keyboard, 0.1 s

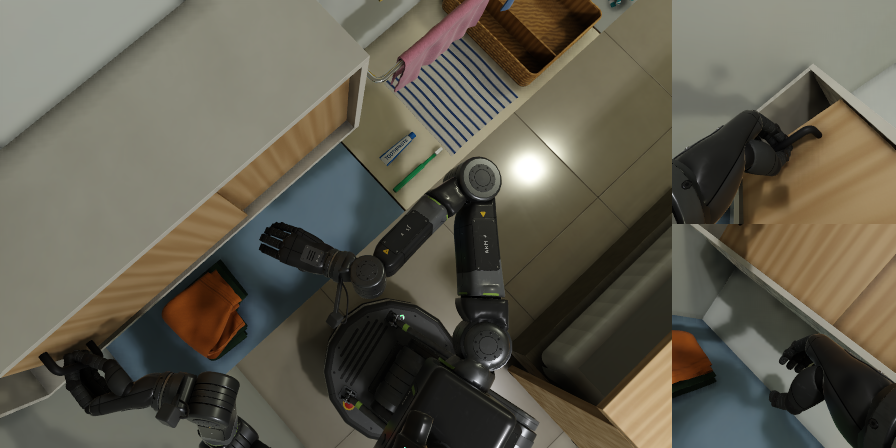R -126 956 61, -55 81 22, -75 -59 30, 44, tips 14 17 124, 21 76 125, 4 76 125, -13 77 122, -28 80 110. L -401 706 -121, -69 0 73, 73 0 69, 0, tips 15 -48 121, 21 -55 124, 4 -53 123, -13 -51 121, -28 -63 109. Base. Camera 1179, 0 99 12, 100 0 0

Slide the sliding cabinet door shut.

L> a9 s8 q2
